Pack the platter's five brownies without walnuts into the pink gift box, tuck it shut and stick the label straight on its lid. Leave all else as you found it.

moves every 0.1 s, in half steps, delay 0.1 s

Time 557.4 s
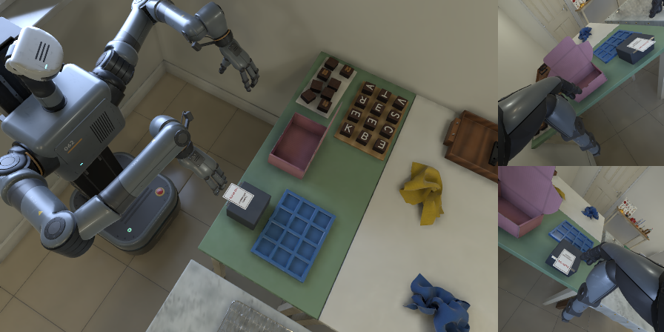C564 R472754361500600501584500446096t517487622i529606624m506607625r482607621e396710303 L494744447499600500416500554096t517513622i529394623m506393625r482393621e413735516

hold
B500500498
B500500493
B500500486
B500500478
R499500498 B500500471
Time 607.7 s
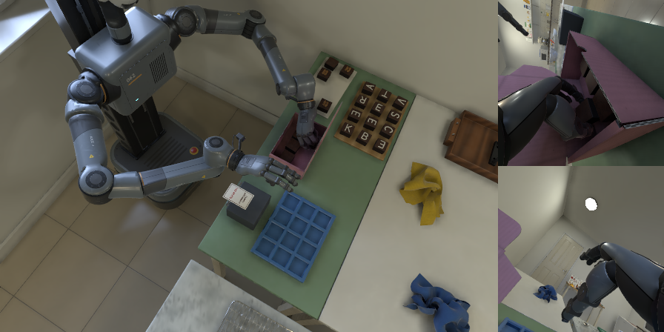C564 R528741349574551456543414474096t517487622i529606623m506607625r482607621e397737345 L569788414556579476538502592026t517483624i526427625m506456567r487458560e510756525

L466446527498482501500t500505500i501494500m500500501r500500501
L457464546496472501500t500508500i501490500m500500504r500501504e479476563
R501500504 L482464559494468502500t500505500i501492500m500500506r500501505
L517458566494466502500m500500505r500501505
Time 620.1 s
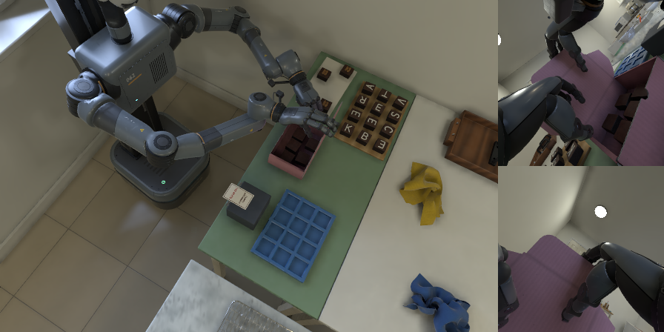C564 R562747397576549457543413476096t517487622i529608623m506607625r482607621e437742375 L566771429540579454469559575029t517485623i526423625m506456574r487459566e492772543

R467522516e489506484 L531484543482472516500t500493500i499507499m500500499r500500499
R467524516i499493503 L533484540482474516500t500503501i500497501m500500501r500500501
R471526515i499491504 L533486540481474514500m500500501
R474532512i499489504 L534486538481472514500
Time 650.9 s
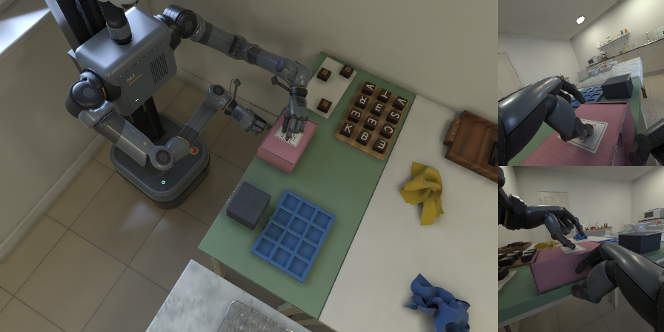C564 R522796431580560498526464410012t517526624i525566625m506544575r487540567e428772381 L542776412476580445481552583028t517484624i526423625m506456575r487459567e494784521

L481496512e492500521
L484510511
L495518504
L499506498
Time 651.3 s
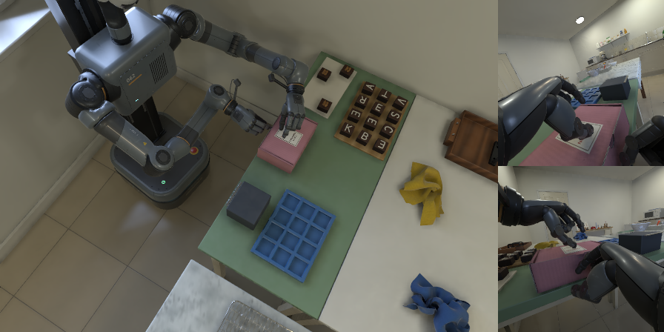C564 R522796431580560498526464410012t517526624i525566625m506544575r487540567e428772381 L538776414476580445481552583028t517484624i526423625m506456575r487459567e493785524

L502488499
L517470508
L532460516
L527470513
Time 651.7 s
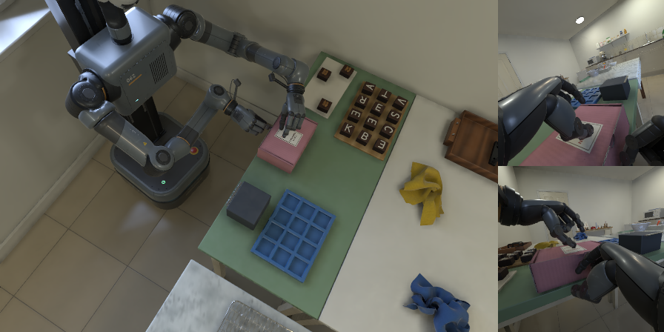C564 R522796431580560498526464410012t517526624i525566625m506544575r487540567e428772381 L541772415476580445481552583028t517484624i526423625m506456575r487459567e495782523

hold
hold
hold
hold
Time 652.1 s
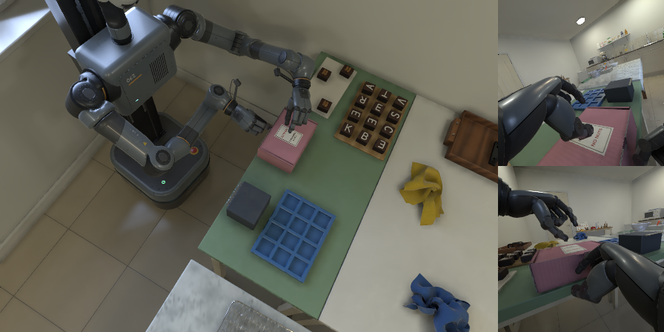C564 R522796431580560498526464410012t517526624i525566625m506544575r487540567e428772381 L543769416476580445481552583028t517484624i526423625m506456575r487459567e496781523

L500500500
R496498501
L500500500
R498498501
hold
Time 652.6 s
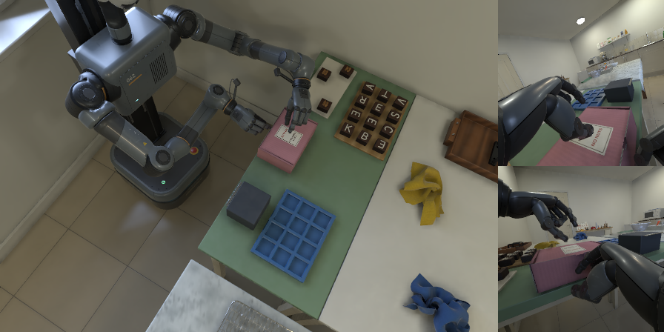C564 R522796431580560498526464410012t517526624i525566625m506544575r487540567e428772381 L543770416476580445481552583028t517484624i526423625m506456575r487459567e496781523

hold
R503496495499500498500 L508492519t499502500i500498500
R505494490 L514482540t500507500i501493500
R511496488 L517480549
R514498490 L519480549t500505500
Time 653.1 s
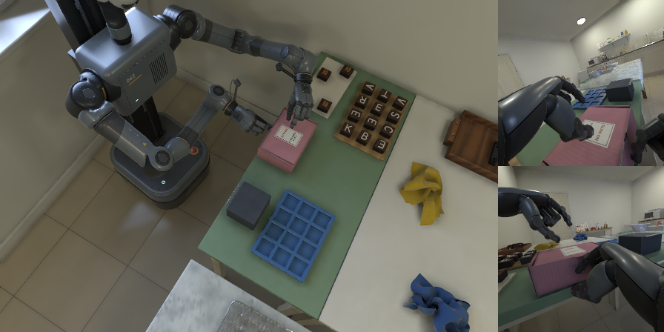C564 R523795429580560498525463410012t517526624i525566625m506544575r487540567e428771380 L546766423476580445481552583036t517489624i527418625m506456575r487459567e496780526

R517498489 L518480547
R521500486e504490499 L518480547
R521500486e506488498 L518478547
R519500488i500502500 L516478547
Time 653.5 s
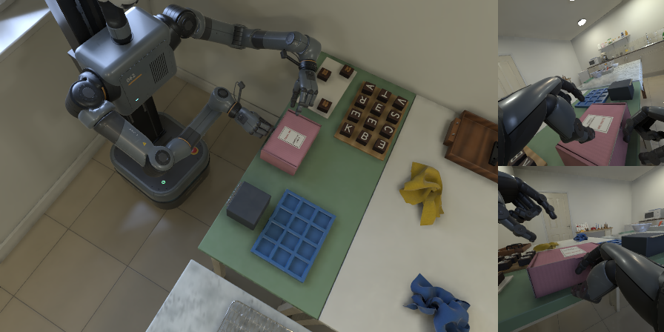C564 R527795427580560498525463410012t517526624i525565625m506544575r487540567e429770380 L550762434476580444481552583038t517491624i527416625m506456575r487459567e496778530

R517500489 L516480547
R516500491 L517482543
L509488524
L502496508
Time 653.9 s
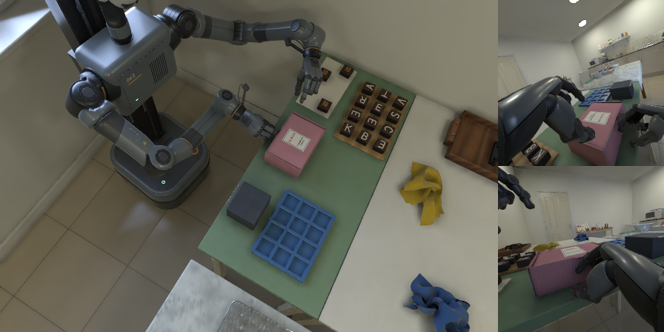C564 R531795425580560498525463411012t517526624i525566625m506544575r487540567e429769380 L553758442476580444481552583038t517491624i527416625m506456575r487459567e496776532

R500500500
hold
R496498501t500497500i500504500
R480496510t500492500i501511500
R464490519t500486500i501514500
